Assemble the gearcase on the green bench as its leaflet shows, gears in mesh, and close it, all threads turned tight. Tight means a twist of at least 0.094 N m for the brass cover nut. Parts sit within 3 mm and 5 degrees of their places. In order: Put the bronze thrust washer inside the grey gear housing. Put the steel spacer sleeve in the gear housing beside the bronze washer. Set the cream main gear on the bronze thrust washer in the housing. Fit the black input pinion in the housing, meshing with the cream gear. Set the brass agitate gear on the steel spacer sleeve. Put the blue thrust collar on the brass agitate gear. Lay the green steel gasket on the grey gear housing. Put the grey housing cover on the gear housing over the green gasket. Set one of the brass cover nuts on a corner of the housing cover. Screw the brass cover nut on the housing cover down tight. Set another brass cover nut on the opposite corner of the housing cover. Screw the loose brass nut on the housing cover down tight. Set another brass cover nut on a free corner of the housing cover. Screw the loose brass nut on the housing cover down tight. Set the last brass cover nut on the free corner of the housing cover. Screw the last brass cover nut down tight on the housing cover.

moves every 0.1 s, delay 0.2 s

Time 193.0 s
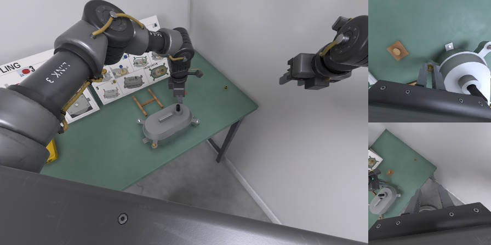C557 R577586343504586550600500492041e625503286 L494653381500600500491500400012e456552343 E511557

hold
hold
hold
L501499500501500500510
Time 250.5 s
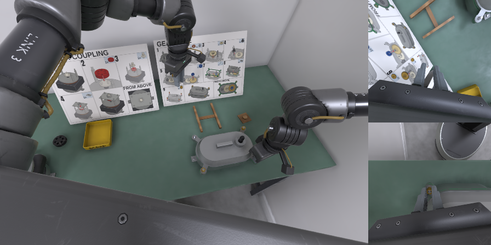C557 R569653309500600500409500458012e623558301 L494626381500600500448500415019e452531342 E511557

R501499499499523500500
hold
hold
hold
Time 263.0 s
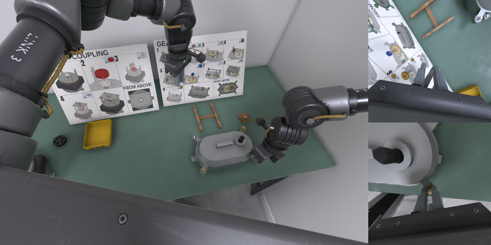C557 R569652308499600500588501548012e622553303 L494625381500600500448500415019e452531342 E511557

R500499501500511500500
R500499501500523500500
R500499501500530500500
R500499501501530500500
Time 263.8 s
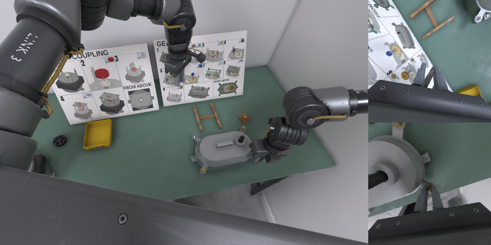C557 R569652308499600500600501500012e622554303 L494625381500600500448500415019e452531342 E511557

hold
hold
R501499501500511500500
R501499501500523500500
R501499501500530500500
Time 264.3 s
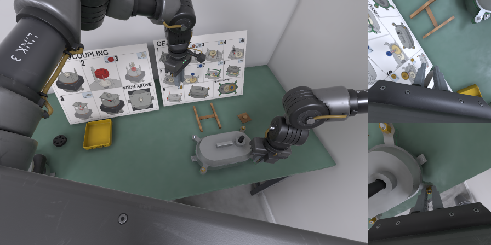C557 R569652308499600500599501488012e622554303 L494625381500600500448500415019e452531342 E511557

R501499501500530499500
R501499501500530499500
R501499501500529499500e500499501
R501499501500519500500
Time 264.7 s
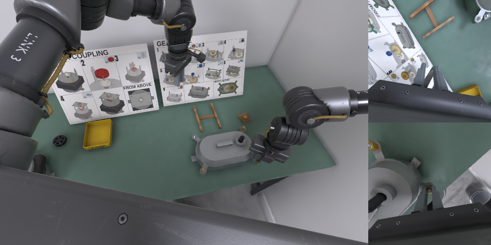C557 R569652308499600500589501455012e623555302 L494625381500600500448500415019e452531342 E511557

R501499501500508500500
hold
hold
R501499501501511499500
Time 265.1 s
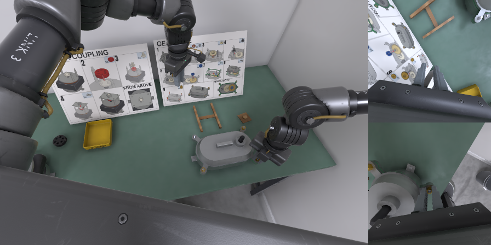C557 R569652308499600500574500433012e623555302 L494625381500600500448500415019e452531342 E511557

R501499501501522499500
R501499501500529500500
R501499501500531500500
R501499501500531500500e500499500
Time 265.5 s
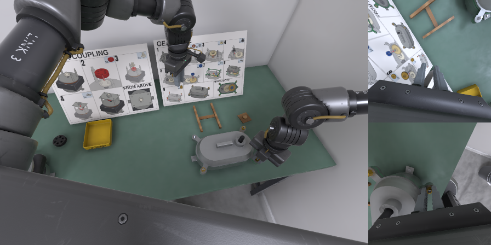C557 R569652308500600500564500423012e623555302 L494625381500600500448500415019e452531342 E511557

R502499500500529499500
R502499500500519499500
R501499500500509500500
R501499500
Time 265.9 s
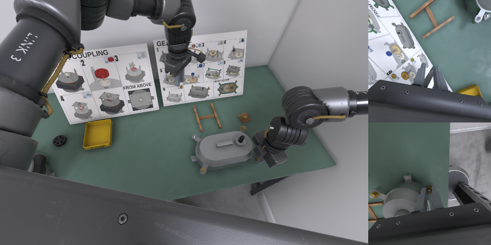C557 R569652309500600500529500404013e623556302 L494625381500600500448500415019e452531342 E511557

hold
hold
R501499500500511499500
R501499500500523499500
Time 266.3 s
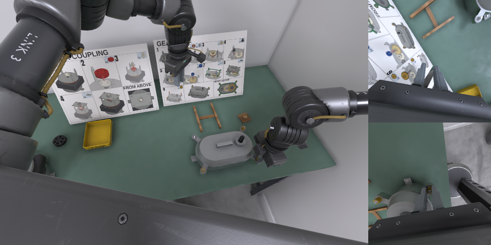C557 R569652309499600500521500402013e623556302 L494625381500600500448500415019e452531342 E511557

R501499500500530500500
R500499500500531500500
R500499500500531500500e498498501
R499499500500529500500
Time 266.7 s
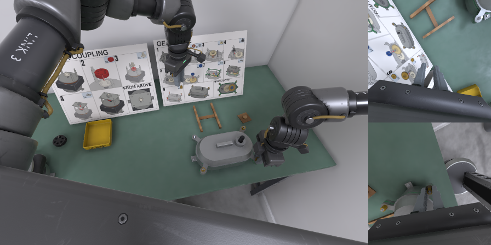C557 R569652308500600500497500400014e623556302 L494625381500600500448500415019e452531342 E511557

R499499500500519500500
hold
hold
hold
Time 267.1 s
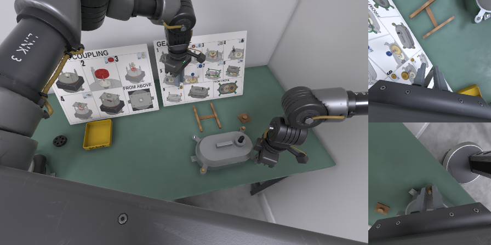C557 R569653308500600500462500408014e623557302 L494626381500600500448500415019e452531342 E511557

R500499500501500500510
R500499500501500500506
hold
R500499500500500500500
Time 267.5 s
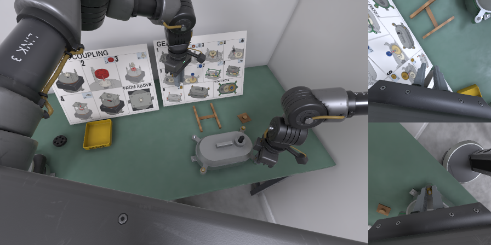C557 R569653308500600500461501408014e623557302 L494626381500600500448500415019e452531342 E511557

R500500500
hold
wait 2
R500490499 L481489500499492498500
R500479499 L461478501498485497500
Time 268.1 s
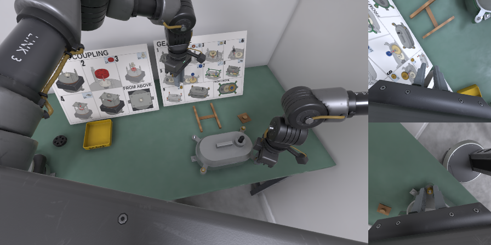C557 R569652309500600500461501408020e623557302 L494626381500600500448500415019e452531342 E511557

R499466500e502470501 L447471502498480495500
R497461500e498457502 L446473501498480495500
R499470500 L446474502498479495500
L448475502498479495500
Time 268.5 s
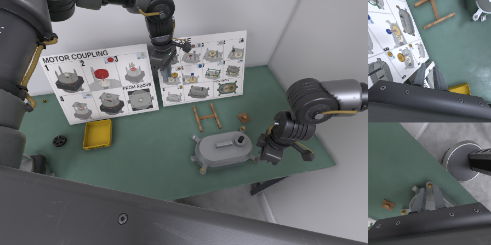C557 R569643308500600501461501408020e623551302 L480618381505600498465500406019e437526342 E511557

L449475503499479495500
L449477503499480495500
R500500500 L446477503500480495500
L445479503500480495500
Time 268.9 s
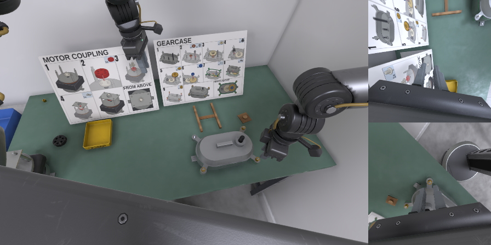C557 R569638308500600500461501408020e623542302 L456607382513599500496500400019e409521336 E511557

L445479502500480495500
L445480503500480495503
L445482504501480496500
L445483504502480496500
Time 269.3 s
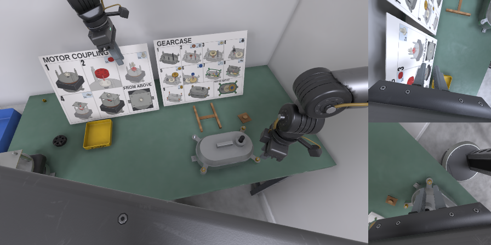C557 R569638308500600500461501408020e623542302 L435598383520598505523500403019e391520327 E511557

L444485504502480496500
L442486504502479495500
L442488504502479496500
L443490504503480496500e474503476
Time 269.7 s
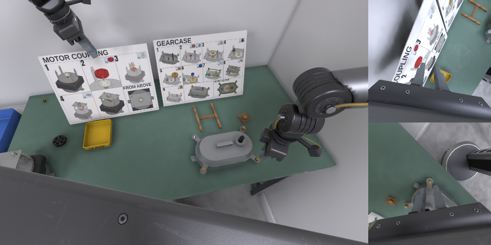C557 R569638308500600500461501408020e623542302 L413592385524596513549500413022e377521317 E511557

L443492504503480497500
L442494505504480497500
L441497504504480497500
L440501504504480497503
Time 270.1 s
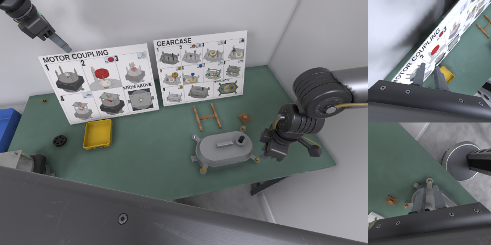C557 R569638308500600500461501408020e623542302 L391589386524594524571500429022e367523309 E511557

L441505505504480497500
L441509505504480498500
L443515505505479498500
L444519505505479498500
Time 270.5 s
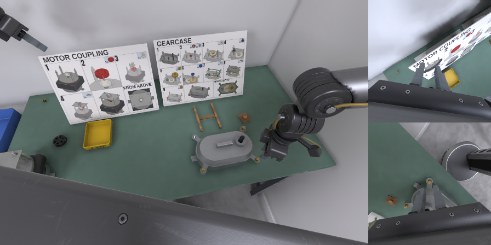C557 R569638308500600500461501408020e623542302 L370590387521592533586499448025e363527304 E511557

L446526504505479499500
L449531504505480499500
L453539503505480500500
L458543503506479500500
